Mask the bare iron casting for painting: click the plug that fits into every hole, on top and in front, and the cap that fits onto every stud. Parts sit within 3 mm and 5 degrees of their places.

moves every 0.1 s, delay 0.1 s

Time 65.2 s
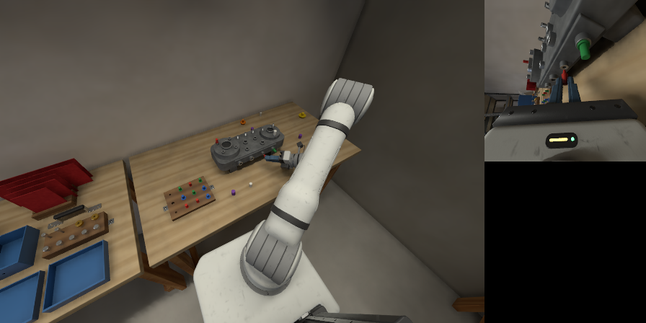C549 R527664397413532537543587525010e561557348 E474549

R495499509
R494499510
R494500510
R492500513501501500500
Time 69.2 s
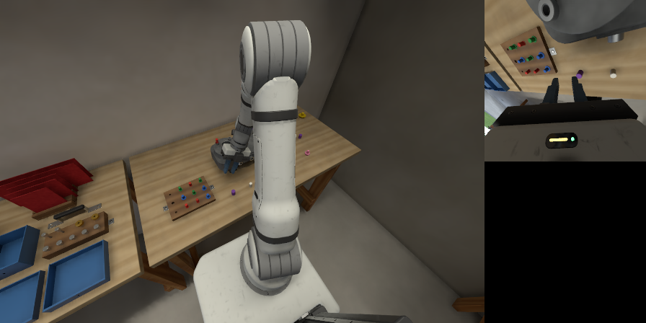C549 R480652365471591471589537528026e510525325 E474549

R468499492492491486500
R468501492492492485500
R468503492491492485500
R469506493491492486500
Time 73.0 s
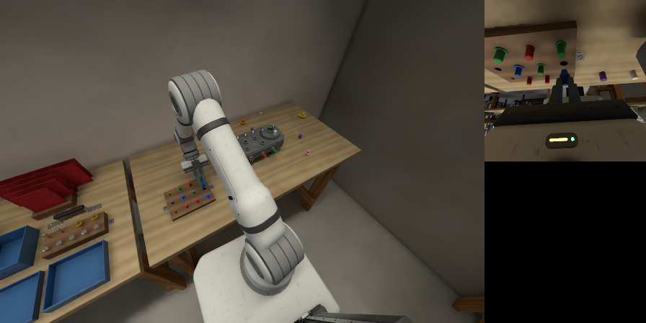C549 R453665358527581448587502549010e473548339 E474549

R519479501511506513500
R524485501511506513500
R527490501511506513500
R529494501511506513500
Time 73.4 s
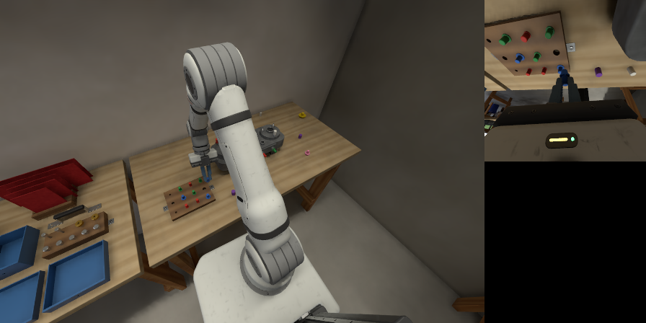C549 R461657359507591460590512542010e488533329 E474549

R530497502511506513500
R530499502512506514500
R530501503512506513500
R530502503511506513500
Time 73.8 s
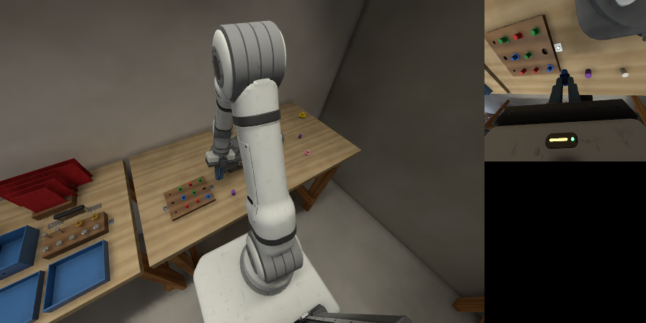C549 R473655360484596476590524537010e502525321 E474549

R530504503511506514500
R530505504512506514500
R530505505512505513500
R530505505511505513500
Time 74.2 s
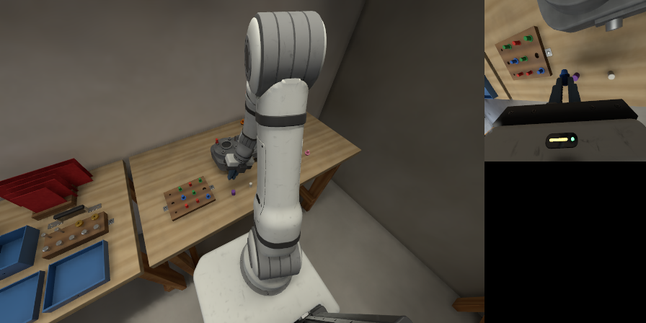C549 R487657361463593494587537534010e513522318 E474549

R530506506511506513500
R529507507512506513500
R529507508512506513500
R529507510512506513500
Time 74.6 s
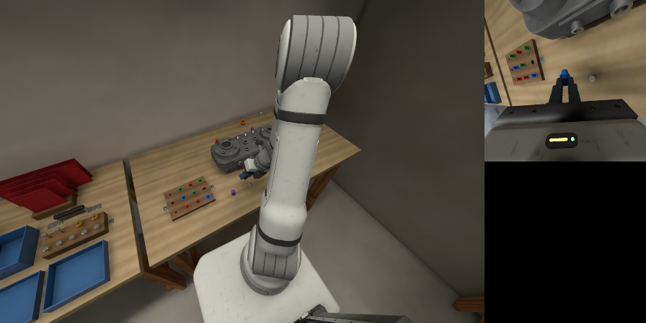C549 R500659364446583512581548533010e525524322 E474549

R529508512512506513500
R527508514512506513500
R525508517512506513500
R518507520511506513500
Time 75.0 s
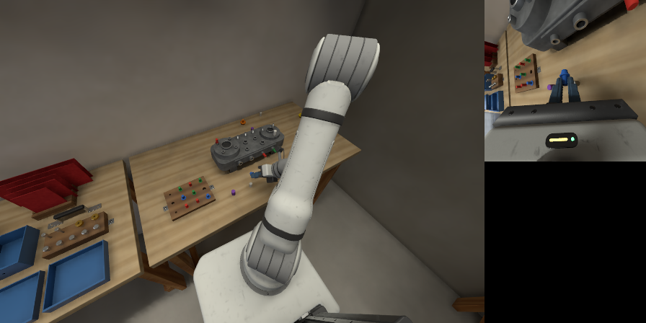C549 R512663369433568531574557535010e542532331 E474549

R510505524509505511500
R503503522507504508500
R498501515504502504500
R497500508502501502500
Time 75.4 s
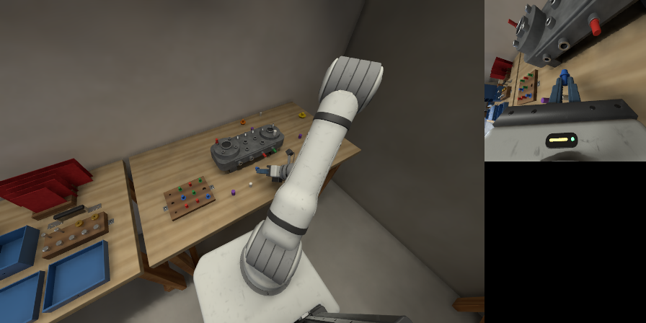C549 R517665378426551544567564539010e553543339 E474549

hold
hold
hold
R498497508
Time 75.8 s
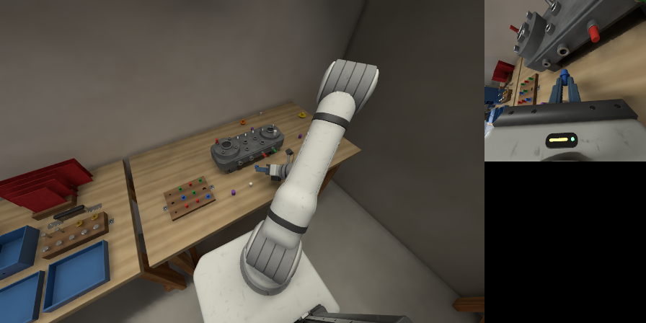C549 R516665380426549545566564539010e553544341 E474549

R496495516
R494496518
R493498516
R493500513
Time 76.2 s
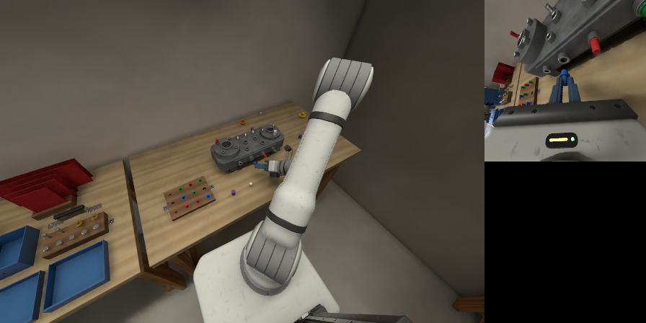C549 R515664385425549545566564539010e550544342 E474549

R494500510
R495500508
R496500508
R495500509
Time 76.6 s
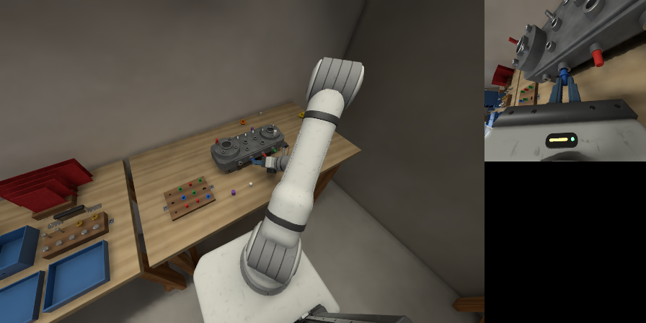C549 R512664390425549545566564539010e547544344 E474549

R494500509
R494500510
R492500514
hold
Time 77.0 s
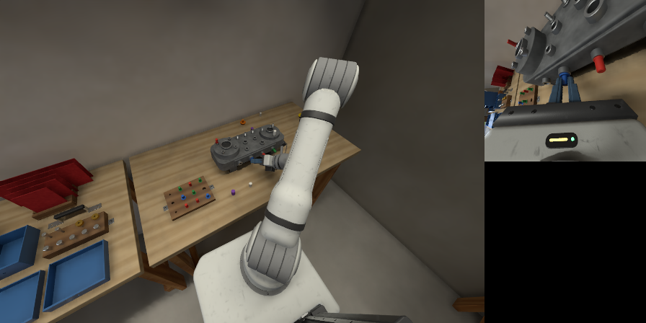C549 R510664393425550544566564539010e545544346 E474549

R493500512
R497500505
R501500499
R501500498
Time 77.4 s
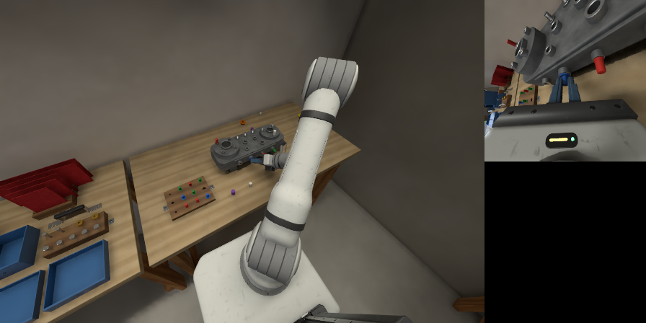C549 R510664393425550544566564539010e545544345 E474549

hold
R501500498
hold
hold
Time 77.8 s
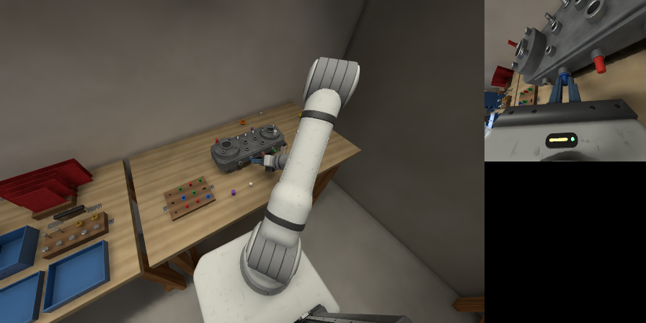C549 R511664392426549545566564539010e546544344 E474549

R501500498500500500514
hold
hold
hold
hold
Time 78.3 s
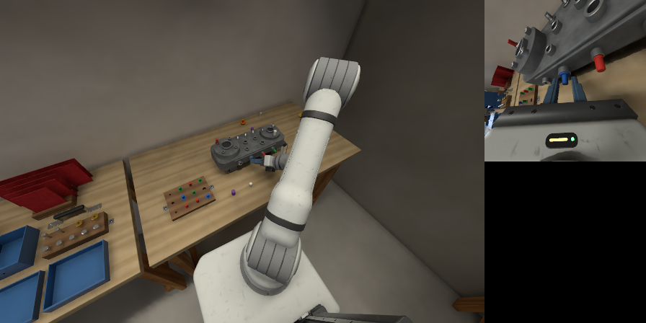C549 R511664392426549545566564539024e546544344 E474549

hold
R502500497
R504500493
R507498487500499499500
R509495479500498497500
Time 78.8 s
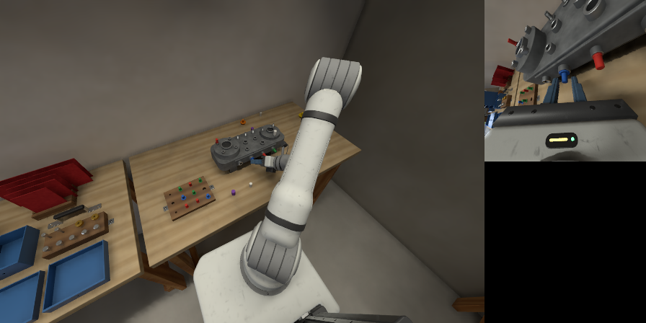C549 R512664390426549545566564539024e547544344 E474549

R507489473499495493500
R502483469499492489500
R493479470498490486500
R484477472498489485500
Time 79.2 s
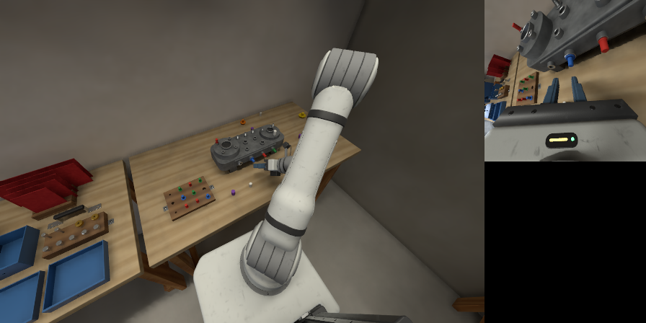C549 R515659380428557540569558543024e546536334 E474549

R475477476498489485500
R470479479498489485500
R468480482498488485500
R467482483498488485500
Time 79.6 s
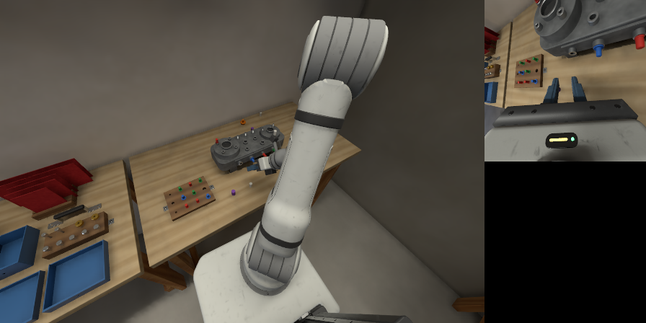C549 R505650369437573528573543553024e530522317 E474549

R467483483497489485500
R466484482497489485500
R466484482498489485500
R467484482498489485500
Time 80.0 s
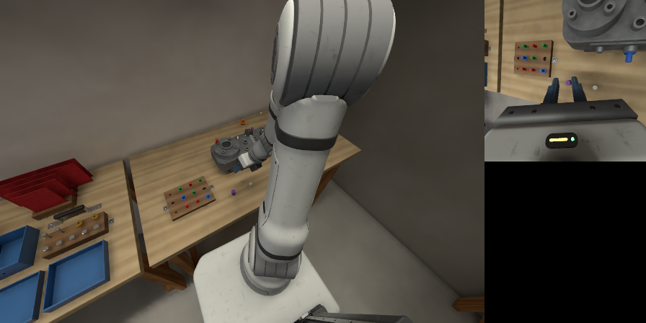C549 R491642361452586515571528564024e518516299 E474549

R468485481498489485500
R468486480498489485500
R468486479498489485500
R469486479497489485500
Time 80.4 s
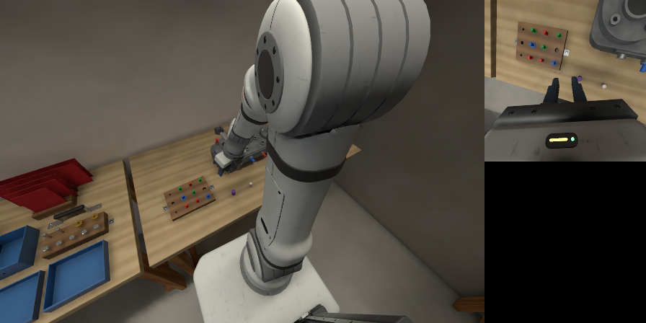C549 R476636353471595507565514575024e514514287 E474549

R470487478497490485500
R472488478498491486500
R477490480498492489500
R484493486498494492500
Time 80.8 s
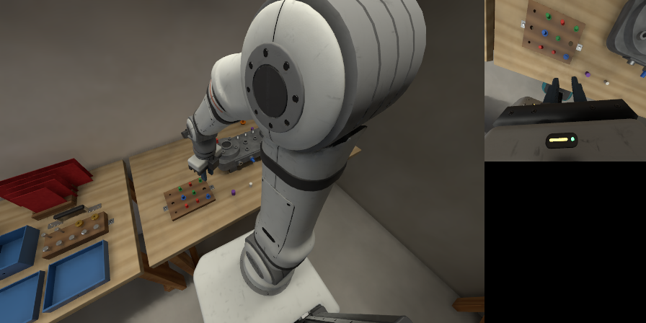C549 R463630343492600502555503584024e513514284 E474549

R491496492498496495500
hold
hold
R500500500
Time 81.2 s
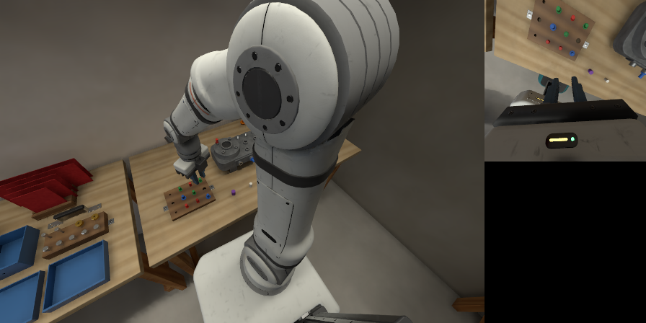C549 R459628339500600500549500587024e510514285 E474549

hold
B499500498
B496500491
B492500481
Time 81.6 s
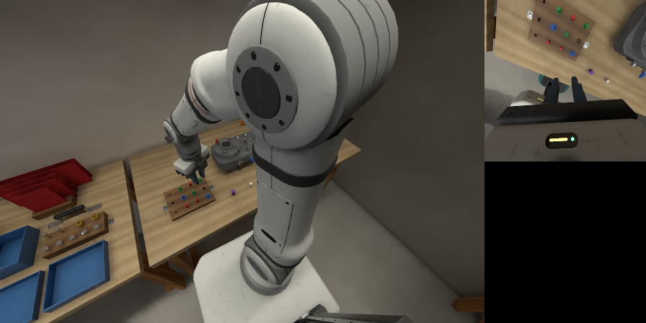C549 R458628339500600500549500587024e510514285 E474549

B487500467
R501500500 B482500454
B478501441
B474501429
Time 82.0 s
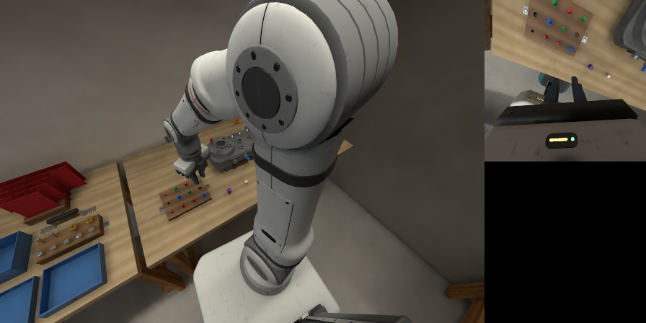C549 R459628339500600500549500587024e510514285 E474549

R501500500 B471501416
B467502405
R501499500501501500500 B465502394
B464502385
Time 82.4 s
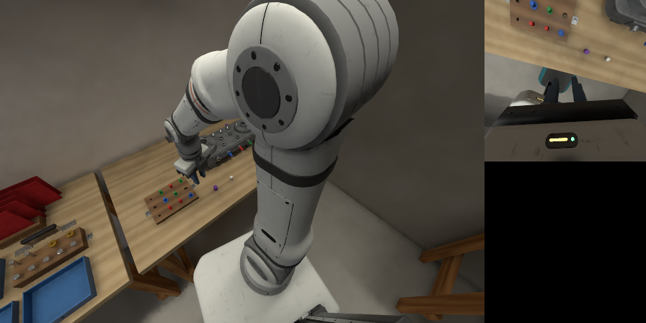C549 R459628339500600500549500587024e510514285 E474549

B462504377
B461506372
B462504374
B462505375
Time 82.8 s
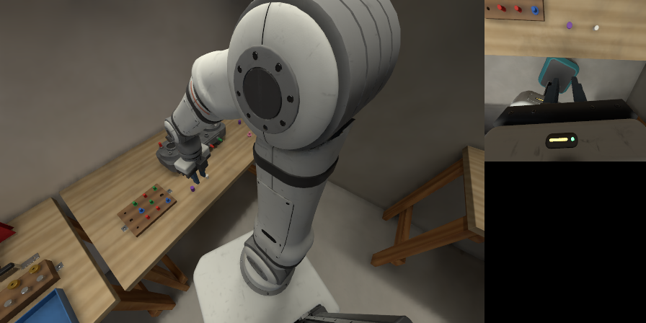C549 R459628340500600501550499587024e511514286 E474549

B460510378
B462507387
B467501403
B469505407
